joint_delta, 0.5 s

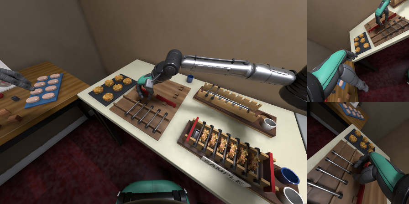R joints 97 36 -92 106 76 -52 20, 493 21 77, 1 0 -100, 59 81 0, 17, tips 15 31 125, 24 63 125, 7 62 125, -10 40 66, -21 39 60. L joints 70 123 -48 126 124 -60 -20, 346 394 220, 0 0 -100, -90 43 0, 96, tips 15 12 123, 21 -106 124, 4 -106 125, -13 -107 122, -28 -104 102. Torso joints 233. Base. Camera 143 -3 423, 67 -2 -74, -3 -100 0

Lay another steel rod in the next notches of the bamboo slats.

R491358488425446497580499t500499500i500500500m500500500r500500499l500500500 L501501502501501499501500 B500500500
